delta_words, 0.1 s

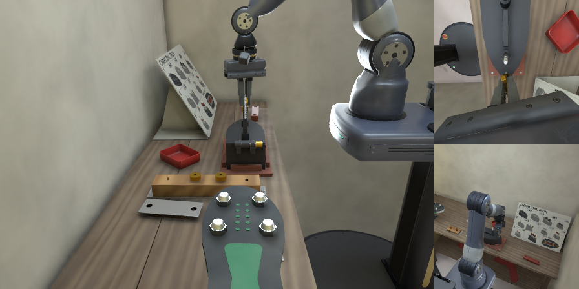R 72 265 918, 0 100 0, -98 0 -21, 7. Base. Camera 412, -1 40 92, 100 4 0

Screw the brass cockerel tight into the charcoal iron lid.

R right 1 down 11 close 7
